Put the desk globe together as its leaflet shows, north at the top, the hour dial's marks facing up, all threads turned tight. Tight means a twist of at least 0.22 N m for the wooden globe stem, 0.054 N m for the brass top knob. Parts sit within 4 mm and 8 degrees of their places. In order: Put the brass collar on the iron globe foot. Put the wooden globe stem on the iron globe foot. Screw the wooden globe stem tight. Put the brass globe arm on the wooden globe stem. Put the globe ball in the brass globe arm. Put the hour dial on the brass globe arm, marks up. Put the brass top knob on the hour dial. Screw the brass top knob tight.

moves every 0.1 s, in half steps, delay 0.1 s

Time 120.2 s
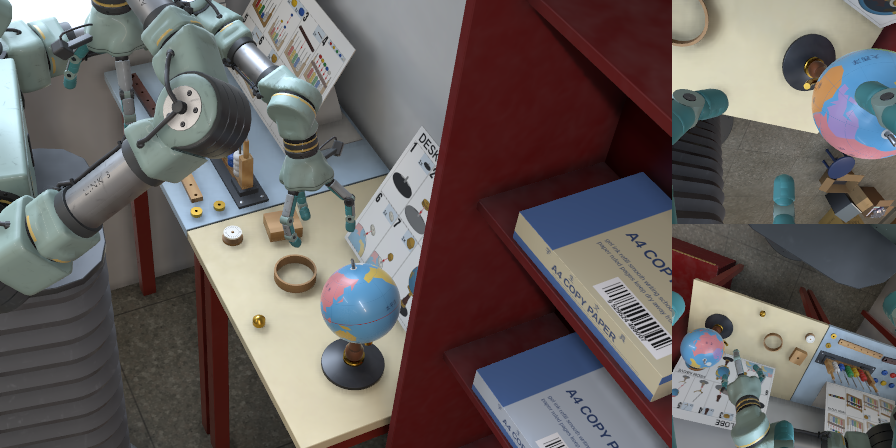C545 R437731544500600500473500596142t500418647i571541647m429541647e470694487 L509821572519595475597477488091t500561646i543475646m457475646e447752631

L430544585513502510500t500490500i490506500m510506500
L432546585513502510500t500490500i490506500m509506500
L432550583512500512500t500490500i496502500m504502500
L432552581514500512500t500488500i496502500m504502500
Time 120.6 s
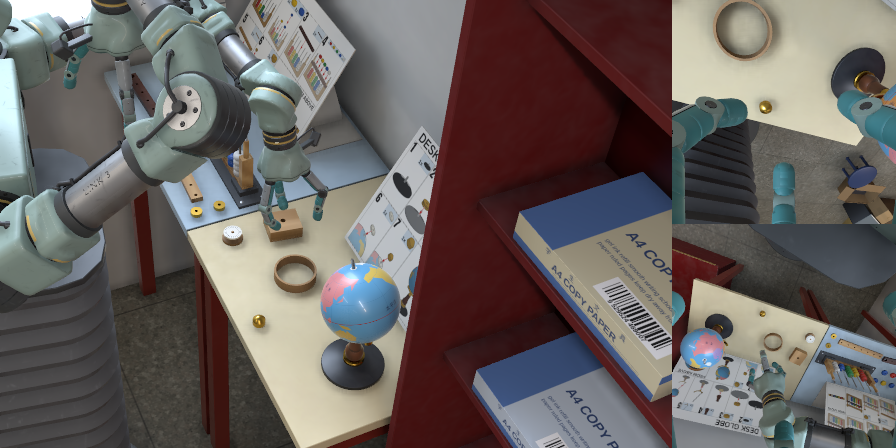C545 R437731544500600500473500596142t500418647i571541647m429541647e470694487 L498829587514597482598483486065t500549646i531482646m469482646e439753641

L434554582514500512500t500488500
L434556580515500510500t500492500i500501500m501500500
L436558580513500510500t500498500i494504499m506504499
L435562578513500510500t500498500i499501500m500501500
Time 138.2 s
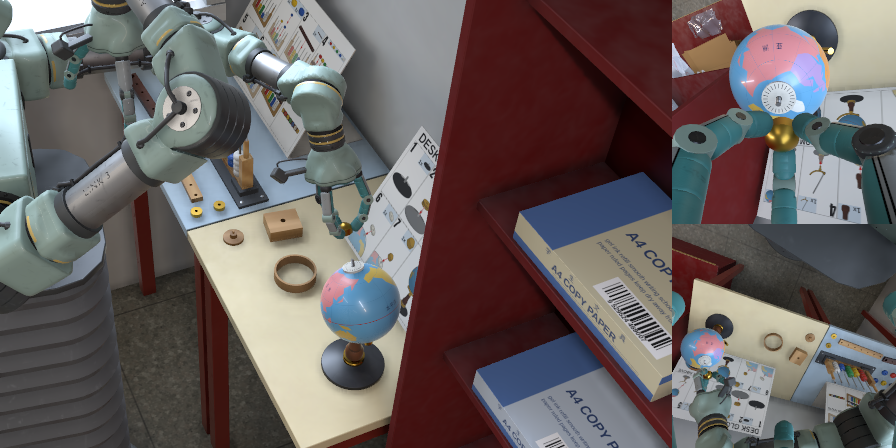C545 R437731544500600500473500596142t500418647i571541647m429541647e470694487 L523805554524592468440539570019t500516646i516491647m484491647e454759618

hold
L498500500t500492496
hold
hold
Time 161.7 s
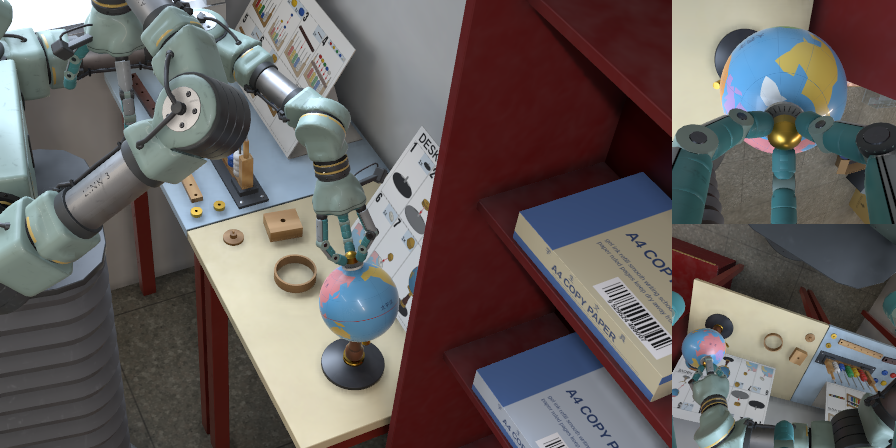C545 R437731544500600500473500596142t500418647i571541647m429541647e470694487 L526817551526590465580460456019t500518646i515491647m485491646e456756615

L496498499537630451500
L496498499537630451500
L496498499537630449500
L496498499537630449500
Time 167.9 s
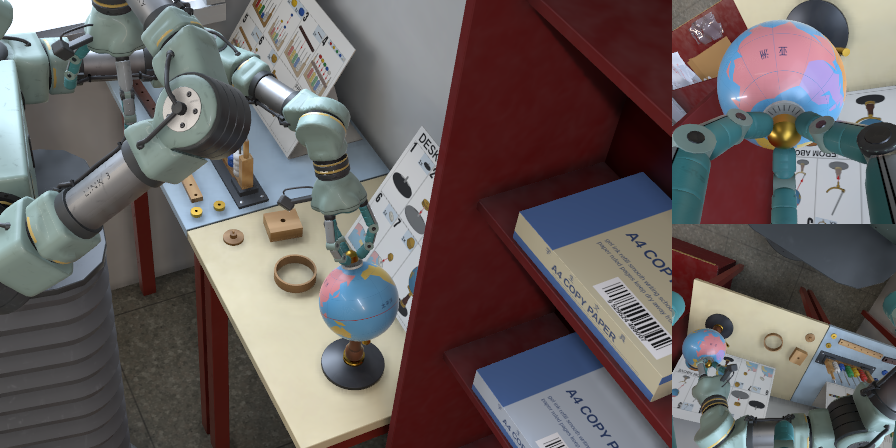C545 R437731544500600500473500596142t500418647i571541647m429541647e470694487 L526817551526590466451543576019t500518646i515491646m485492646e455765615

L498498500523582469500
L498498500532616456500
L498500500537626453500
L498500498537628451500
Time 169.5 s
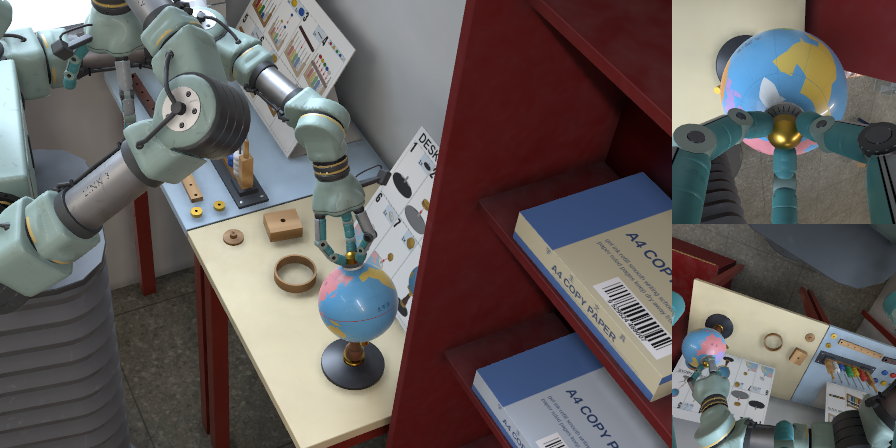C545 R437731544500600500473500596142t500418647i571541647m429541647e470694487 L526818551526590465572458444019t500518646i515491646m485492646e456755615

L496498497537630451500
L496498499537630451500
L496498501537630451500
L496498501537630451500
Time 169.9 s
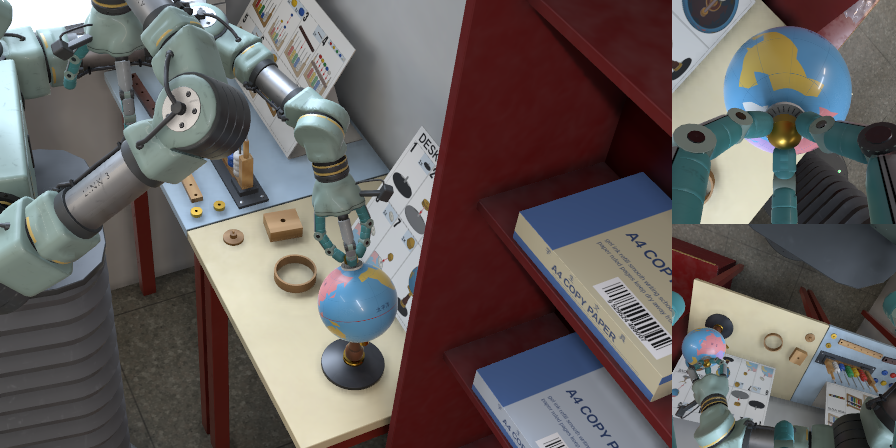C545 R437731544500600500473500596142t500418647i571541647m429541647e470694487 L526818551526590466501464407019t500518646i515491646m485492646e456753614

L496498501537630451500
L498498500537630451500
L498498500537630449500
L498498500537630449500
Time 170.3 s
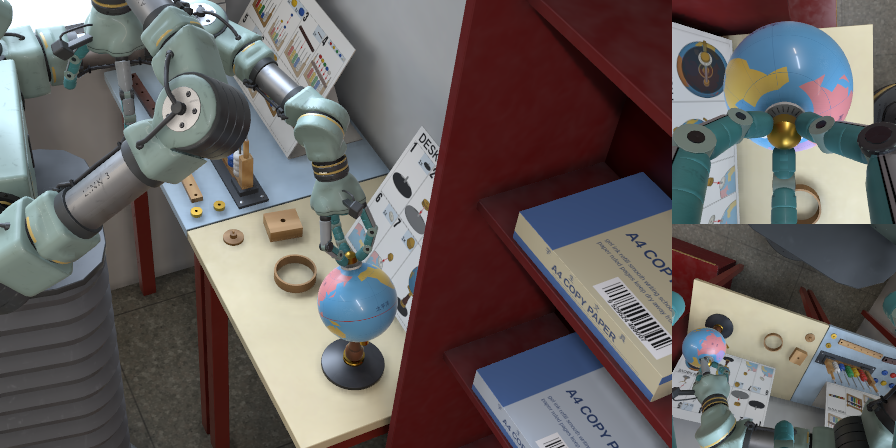C545 R437731544500600500473500596142t500418647i571541647m429541647e470694487 L526818551526590465430492429019t500518645i515491646m485491646e456752615

L496498501537624453500t500491497i489507494m511507495
L496498501527590465500t500497499i496503498m504502498
Lt500501500i501500500m499500500
Lt500502500i502499500m499499500
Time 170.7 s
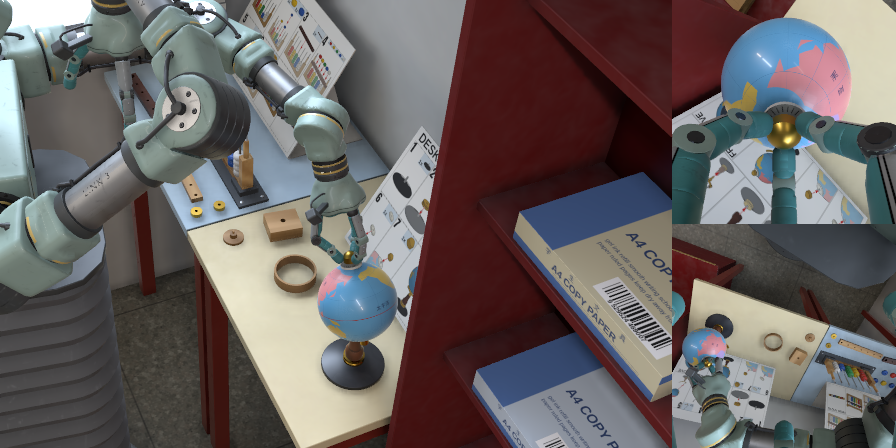C545 R437731544500600500473500596142t500418647i571541647m429541647e470694487 L526818551526590465403524491020t500518646i515491646m484491647e456751614

Lt500503500i503499500m498499500
L498496498t500504500i503498500m497498499
L498496498t500505500i505497500m495497499
Li504498500m496498500
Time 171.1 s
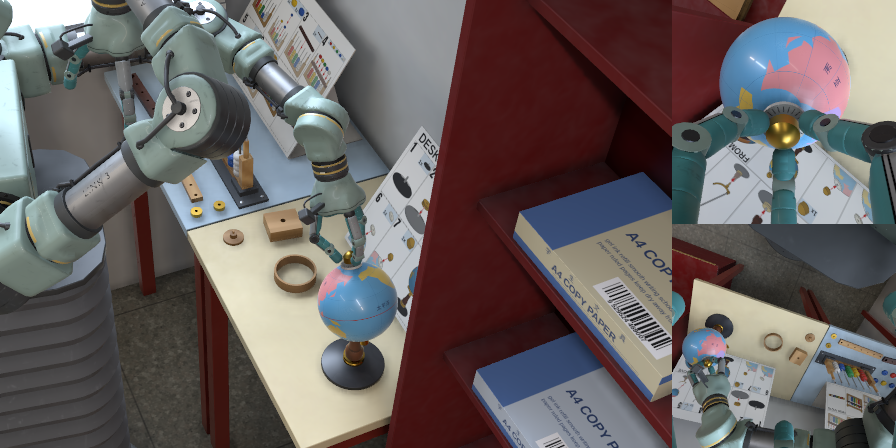C545 R437731544500600500473500596142t500418647i571541647m429541647e470694487 L526818551526590465404527499026t500522646i518489646m482490646e456751615

hold
Lt500501501m498499501
L496496499498494502500
L496496499490460515500
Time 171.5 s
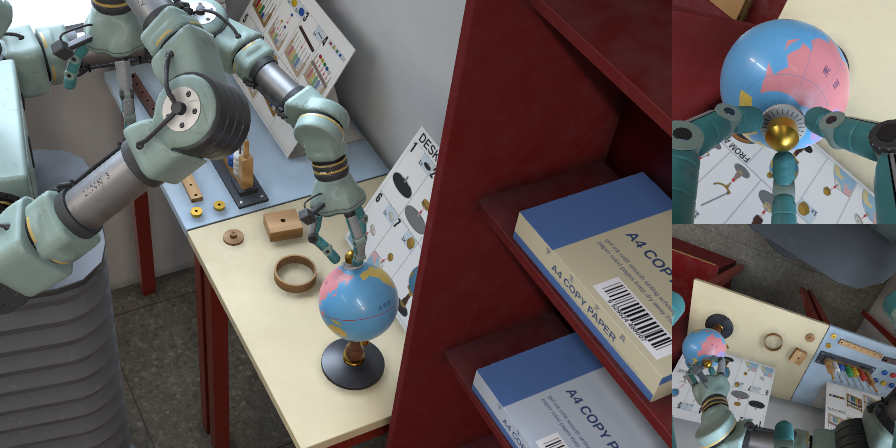C545 R437731544500600500473500596142t500418647i571541647m429541647e470694487 L526818551526590465404527498035t500526646i522487646m478487647e456751614

L496496499478422529500
L496496497470392542500
L496496497465380546500
L498496498465376548500
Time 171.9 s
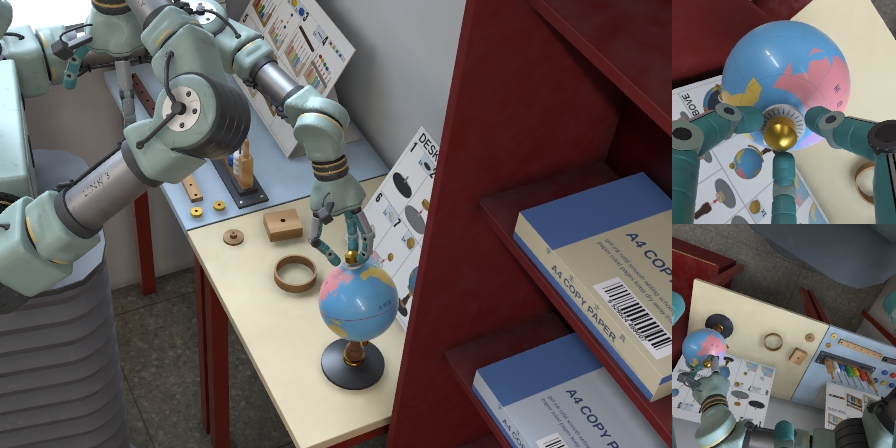C545 R437731544500600500473500596142t500418647i571541647m429541647e470694487 L526817551526590466411509456035t500526647i522487646m478487647e456751614

L498496498463376547500
L498496498463374547500
L496498497465374548500
L496498499465374548500
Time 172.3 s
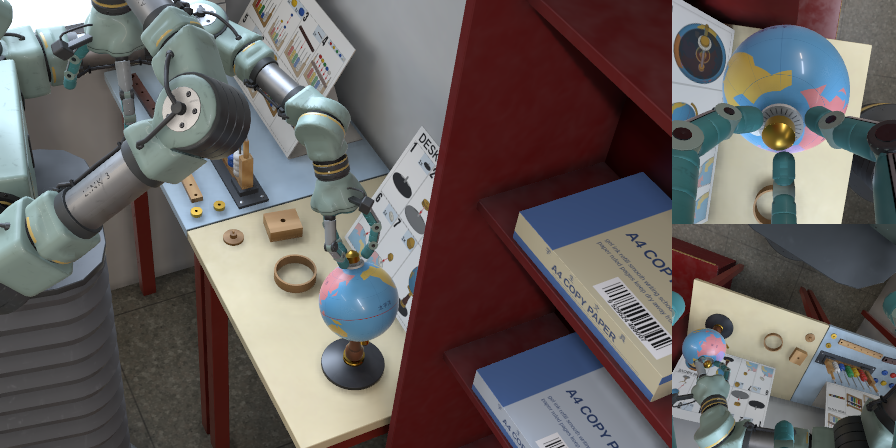C545 R437731544500600500473500596142t500418647i571541647m429541647e470694487 L526817551526590465463476410035t500526647i522487646m478487647e456752614

L498496498465376546500
L498496498465376546500
L498496498465376546500
L498498500463374547500
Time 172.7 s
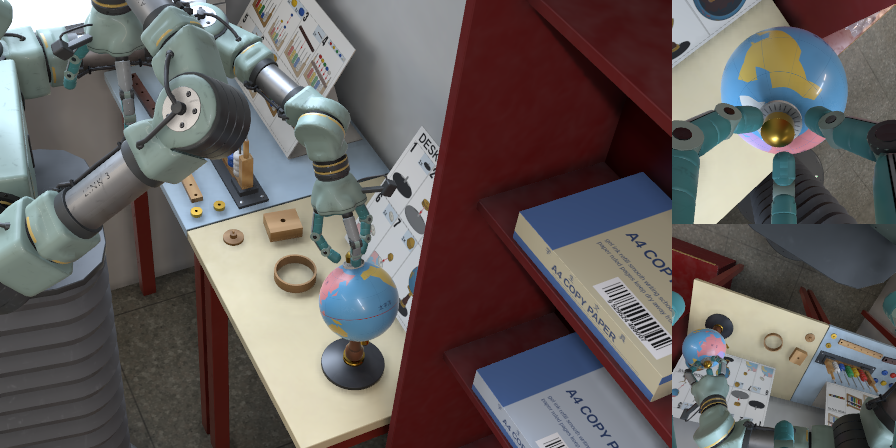C545 R437731544500600500473500596142t500418647i571541647m429541647e470694487 L526817551526590466537458417035t500526647i522487646m478487647e456753614

L498498500463374547500
L498498500463374547500
L498498500465376548500
L498496502465376548500
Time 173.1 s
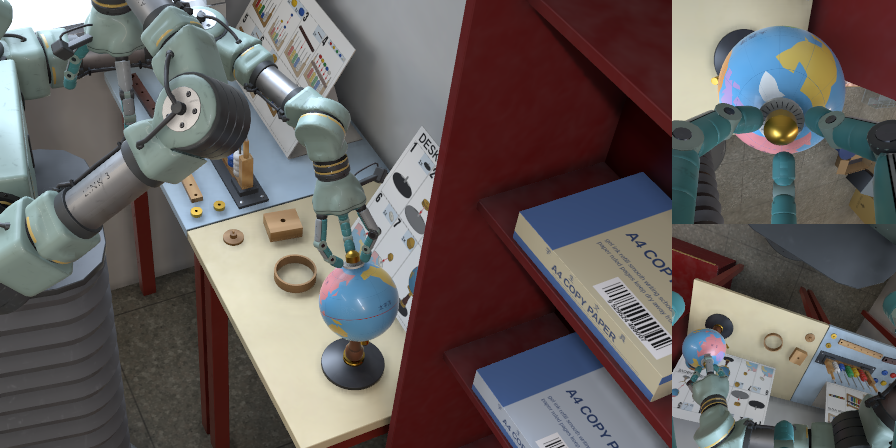C545 R437731544500600500473500596142t500418647i571541647m429541647e470694487 L526817551526590465589464473035t500526647i522487646m478487647e456755615

L498496500465376548500
L498498500465374548500
L498498500465374548500
L496498499465374548500e499530496
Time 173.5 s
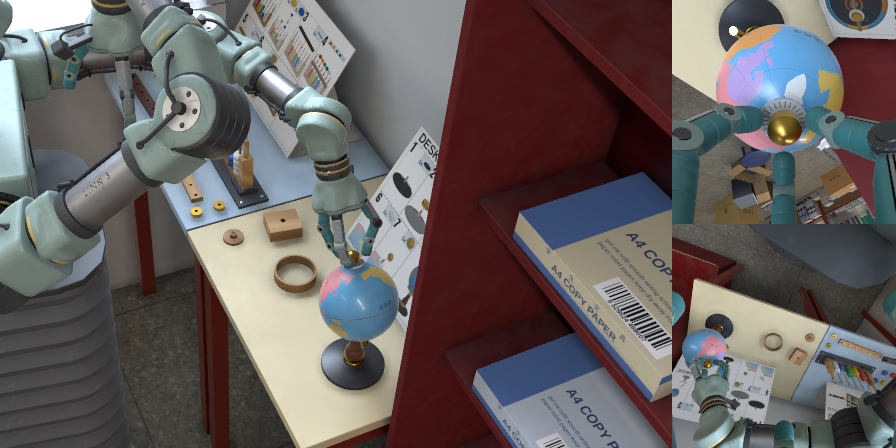C545 R437731544500600500473500596142t500418647i571541647m429541647e470694487 L526817551526590466589492545035t500526647i522487646m478487647e456757615

L496498501463376547500
L496498501463376547500
L496498501465376546500
L496498499465374548500
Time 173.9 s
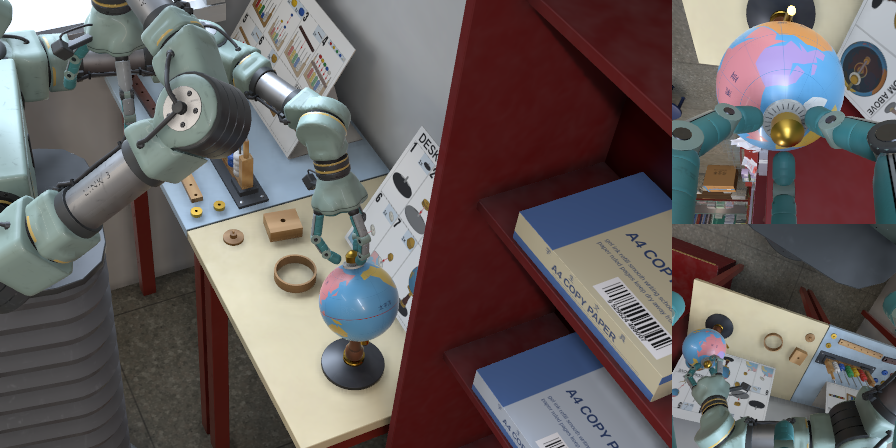C545 R437731544500600500473500596142t500418647i571541647m429541647e470694487 L526817551526590465536525590035t500526647i522487646m478487647e455762615

L496498499468382544500
L496498497475414533500
hold
hold
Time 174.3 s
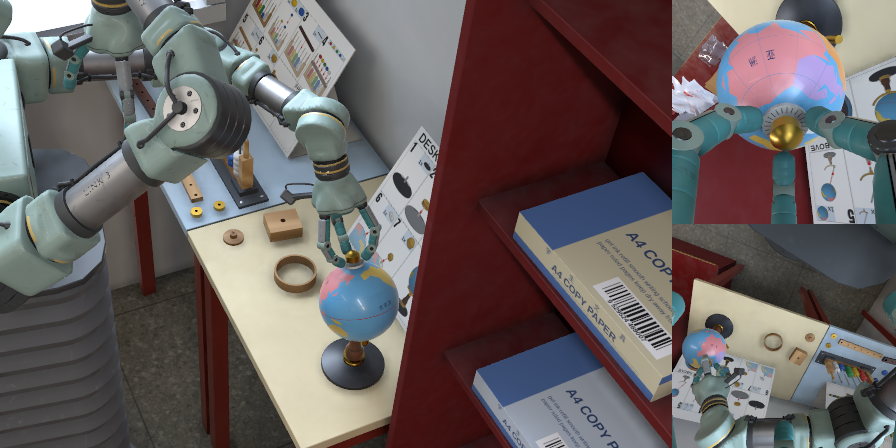C545 R437731544500600500473500596142t500418647i571541647m429541647e470694487 L526817551526590466472541587035t500526647i522487646m478487647e455765615

L496498499t500495500i497502500m504502500
Li496502500m505503500
L496498499500500500500t500494500
Lt500495500i496502500m505503500
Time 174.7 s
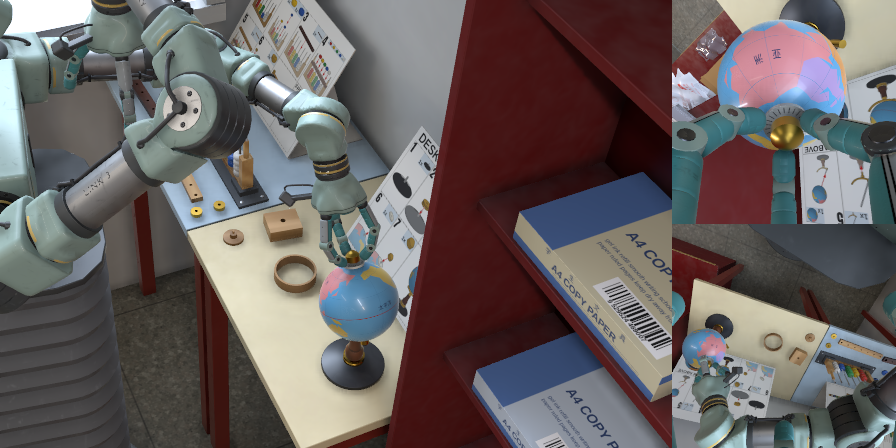C545 R437731544500600500473500596142t500418647i571541647m429541647e470694487 L526817551526590465469542585028t500521647i520489646m481489647e455765615

Lt500494500i496502500m505503500
Lt500500499i496502500m501501499
Lt500501499i496502500
Li496502500
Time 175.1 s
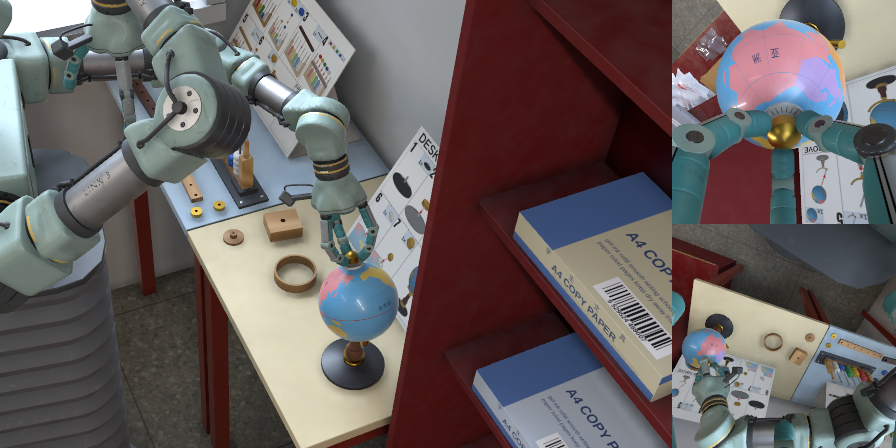C545 R437731544500600500473500596142t500418647i571541647m429541647e470694487 L526817551526590465469542585023t500519647i516491647m482489647e455765615

Lt500499500i499500500m502502499
Lt500493498i495503497m509505497
Lt500488495i489507493m515508493
Lt500486493i485509490m518510490
Lt500487494m517510491
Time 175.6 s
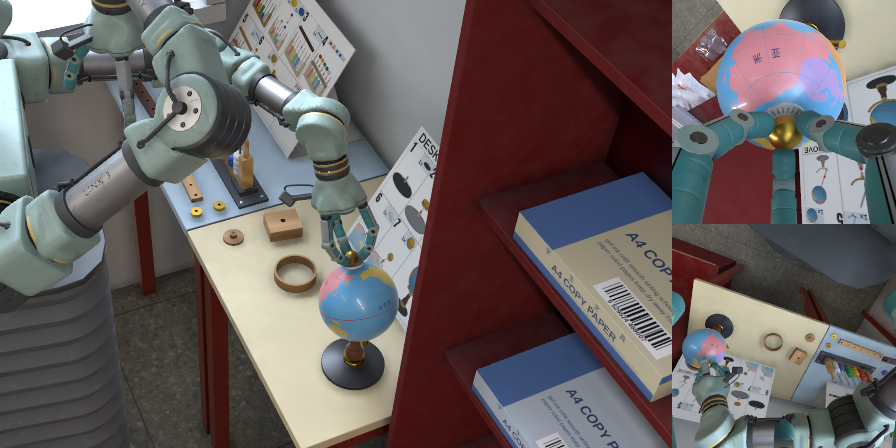C545 R437731544500600500473500596142t500418647i571541647m429541647e470694487 L526817551526590465469542585020t500518647i514492646m483490647e455765615

Li485508492m516510491
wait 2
L498496500507524491500
L498498500515552480500
L498498500525586467500
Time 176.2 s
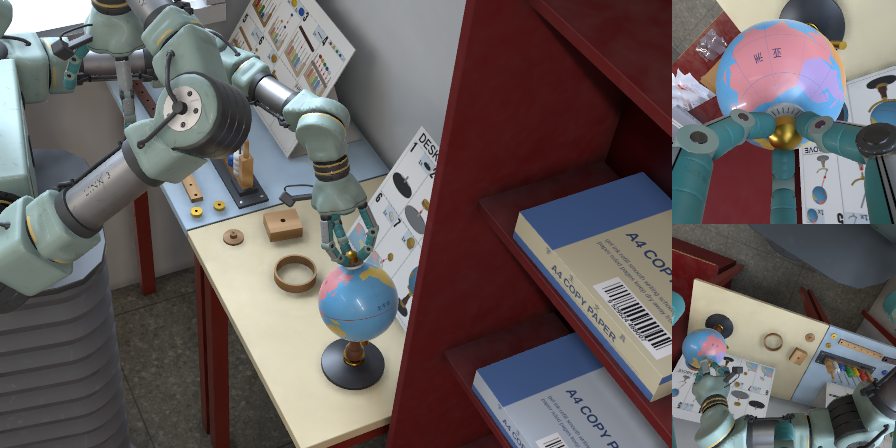C545 R437731544500600500473500596142t500418647i571541647m429541647e470694487 L526818551526590465471541586019t500518646i514492646m484490646e455765615

L498498500530608458500
L498498500535624452500
L498498498537630451500
L498498498537632449500
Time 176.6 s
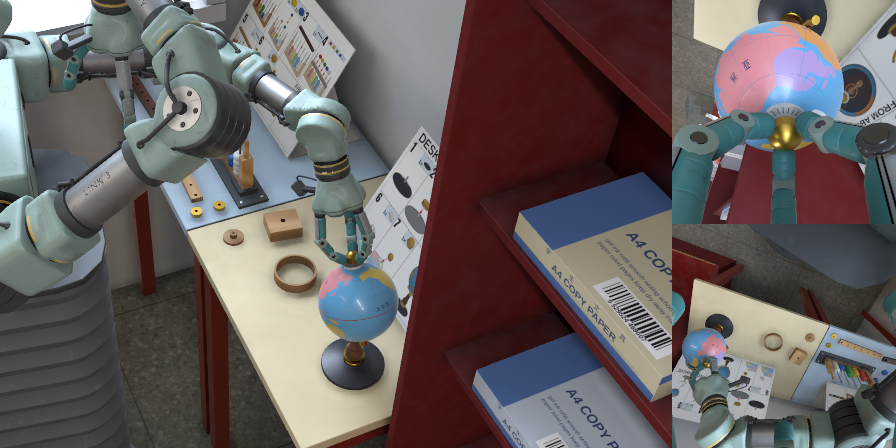C545 R437731544500600500473500596142t500418647i571541647m429541647e470694487 L526818551526590465529527592019t500518646i514492646m484490646e455763615

L496498497537632449500
L496498497537630449500
L496498499539630449500
L496496497539630449500
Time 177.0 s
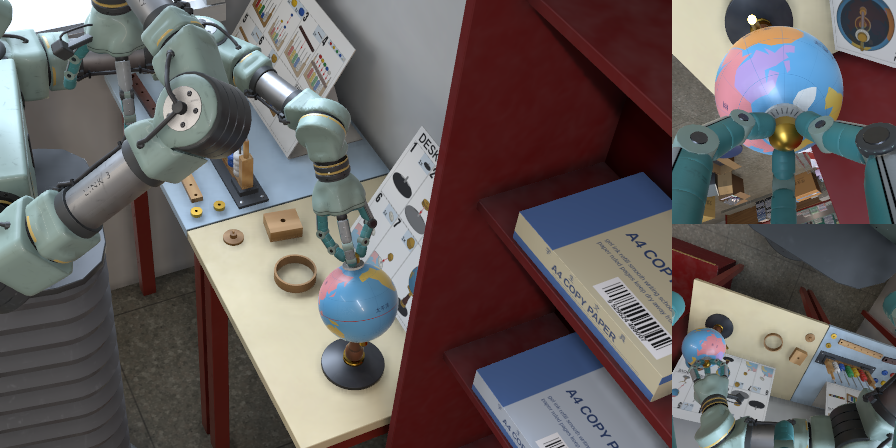C545 R437731544500600500473500596142t500418647i571541647m429541647e470694487 L526818551526590465587493548019t500518646i514492646m484490646e455760615

L496496497539632449500
L496498497539632451500
L496498499539632451500
L496498499537630451500
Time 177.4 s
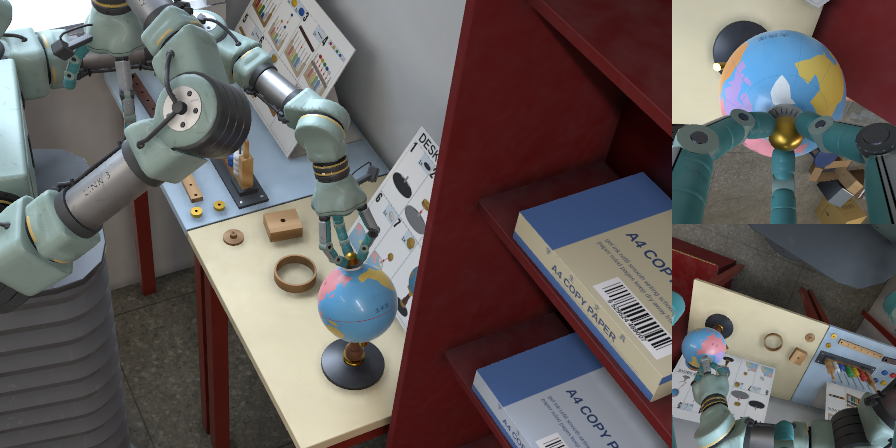C545 R437731544500600500473500596142t500418647i571541647m429541647e470694487 L526818551526590465589464473019t500518646i514492646m484490646e456757615

L496498499535626452500
L496498499532610458500t500487494i485508491m514510493
L496500499527590465500
L496500497520568472500
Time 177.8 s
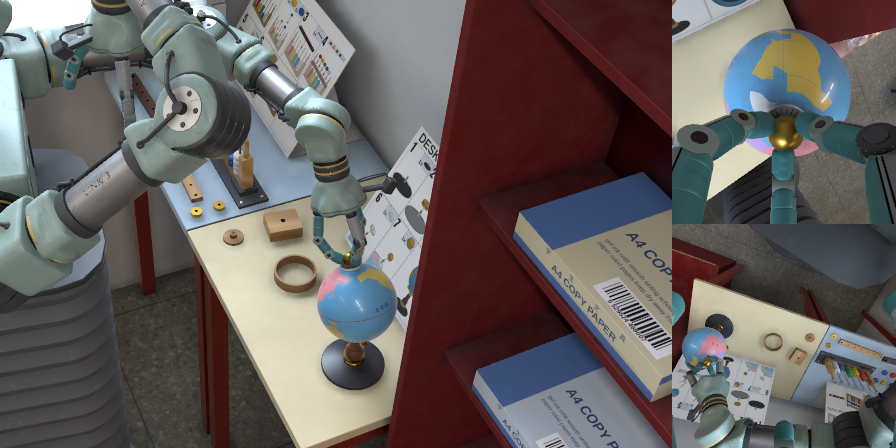C545 R437731544500600500473500596142t500418647i571541647m429541647e470694487 L526818551526590465537458417019t500518646i514492646m484490646e456755614

L496500497515552480500
L496500499512540484500
L498502500510536485500
L496502499510534487500
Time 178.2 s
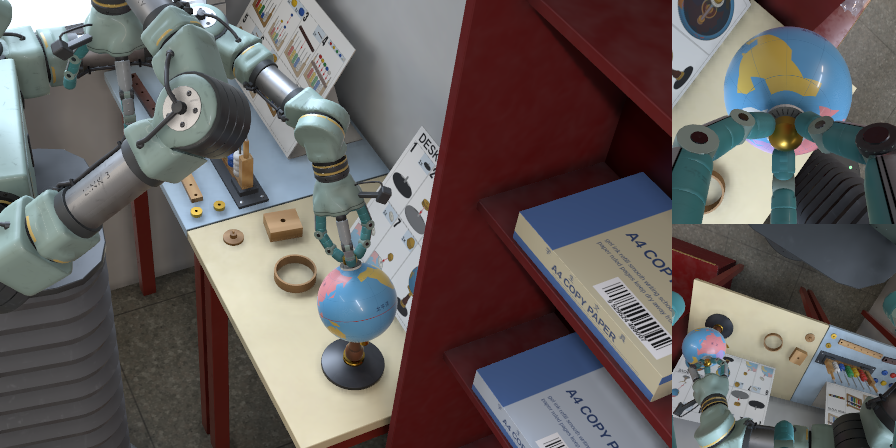C545 R437731544500600500473500596142t500418647i571541647m429541647e470694487 L526818551526590465500464407019t500518646i514492646m484490646e456754614

L496502499510532487500
L496502499510532487500
L496502499510532487500
L496502499510532489500
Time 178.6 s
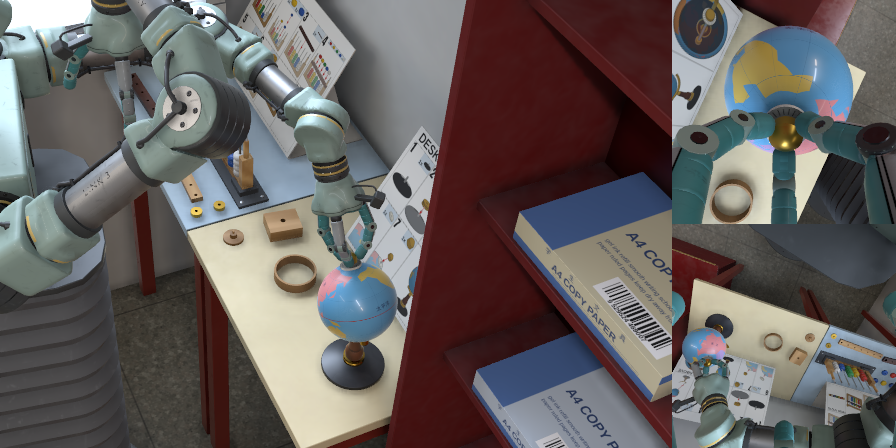C545 R437731544500600500473500596142t500418647i571541647m429541647e470694487 L526818551526590465479470407019t500518646i514492646m484491646e456753614

L496502499510532489500
L496502499510532487500i485510491m516509492
L496502499510532487500
L496502499507524491500
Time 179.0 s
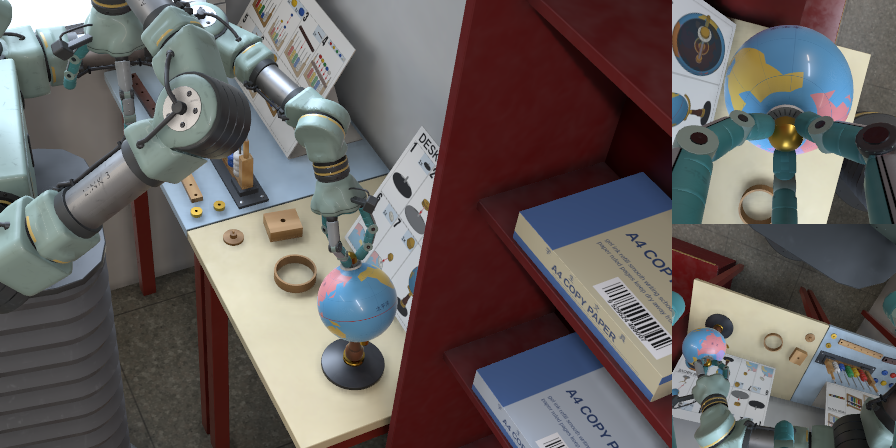C545 R437731544500600500473500596142t500418647i571541647m429541647e470694487 L526818551526590465461477411019t500518646i513491646m483491646e456753614

L496502499505516495500
L496502499505508497500
L496502499503506496500
L496502499503506496500
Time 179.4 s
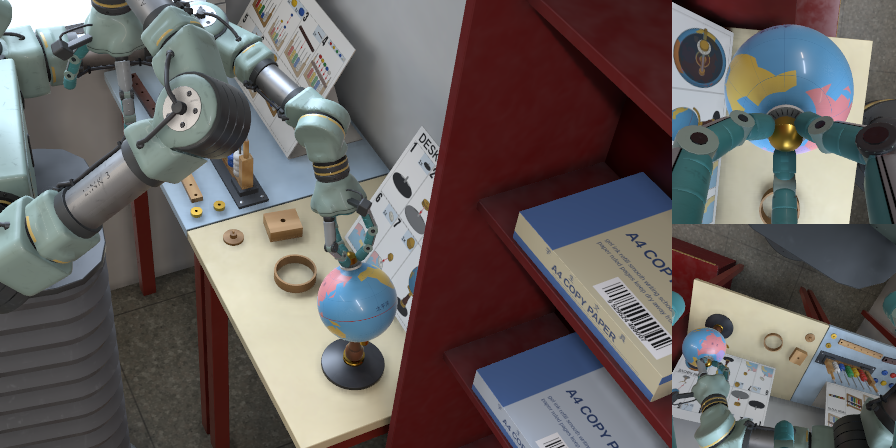C545 R437731544500600500473500596142t500418647i571541647m429541647e470694487 L526818551526590465449482416019t500518646i513491646m483491646e456753614

L496502501502506498500i486511491m516508492
L496498499500500500500
hold
hold
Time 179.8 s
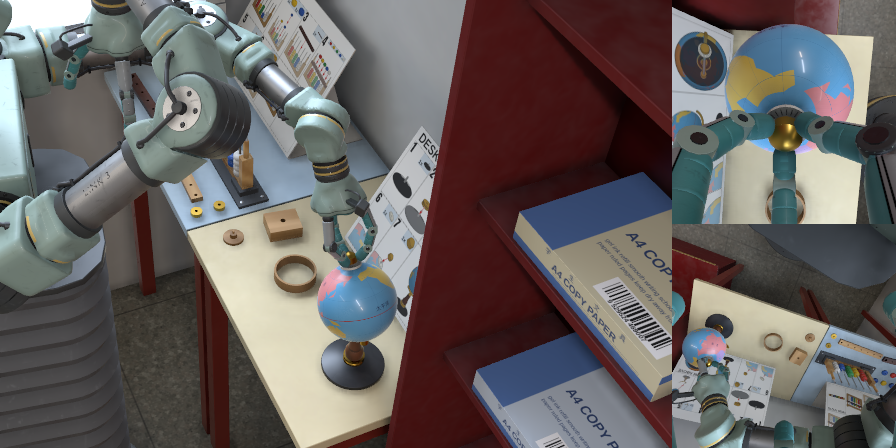C545 R437731544500600500473500596142t500418647i571541647m429541647e470694487 L526818551526590465447483417019t500518646i513492646m484491646e456753614

hold
hold
L498498500497490504500
L498498500495484505500t500491496i489508493m512506494
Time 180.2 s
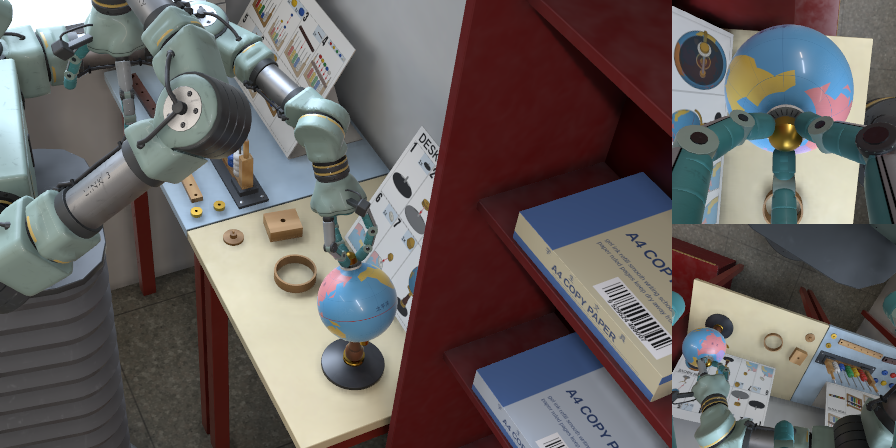C545 R437731544500600500473500596142t500418647i571541647m429541647e470694487 L526818550526590465448483416019t500518646i514492646m484491646e456753614

L496498499495484505500t500497499i496503498m504502499
L496498499t500501500i500499500m499500500
Lt500502500i501499500m498500500
Lt500503500i502498500m497499500
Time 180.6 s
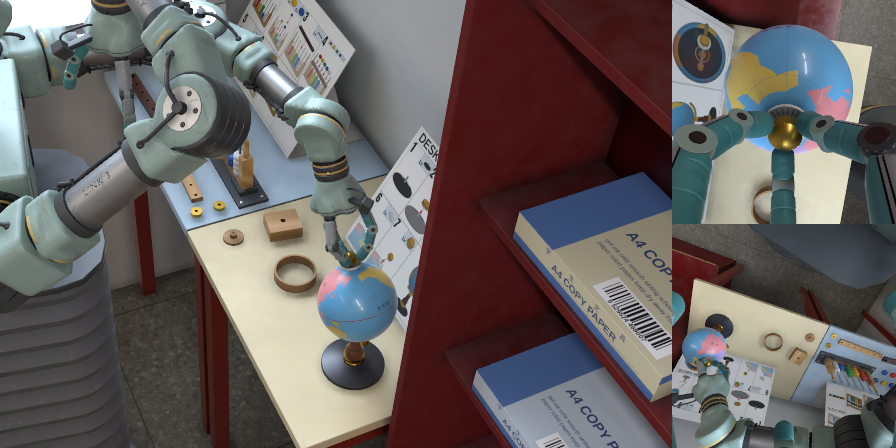C545 R437731544500600500473500596142t500418647i571541647m429541647e470694487 L526818551526590465455479413022t500519646i515491647m483489647e456753615

Lt500504500i503498500m496499500
Lt500512500i512492500m490494500
Lt500511500i512493500
Li509495500m493496500
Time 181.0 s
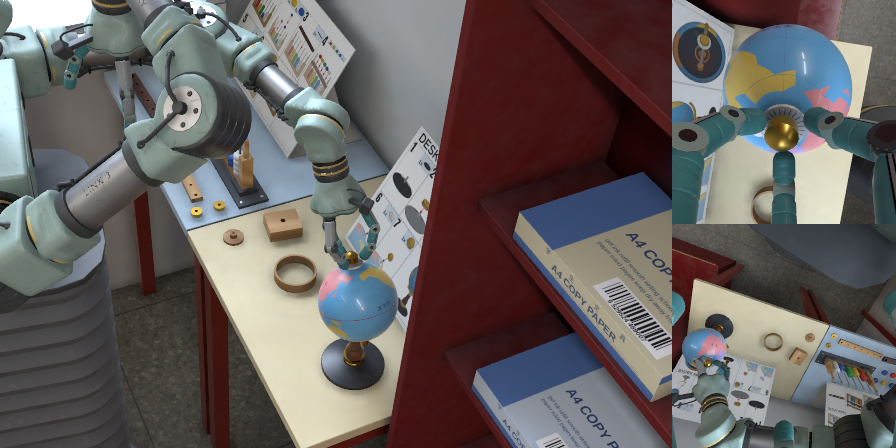C545 R437731544500600500473500596142t500418647i571541647m429541647e470694487 L526818551526590465455479413038t500528646i522487647m477486647e456753615

Lt500503500
L496494499t500504500i503498500m496498500
L493478505t500512500i510495500m490494500
L486460512t500515500i513493500m487493500
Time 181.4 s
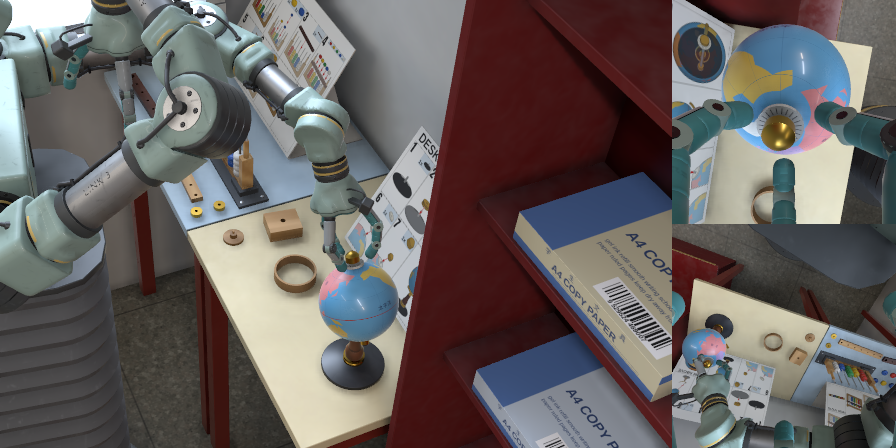C545 R437731544500600500473500596142t500418647i571541647m429541647e470694487 L526818551526590465455479413052t500534646i529483647m470483647e456753615

L481440522
L476432525
L476426527
L476426527m499499500
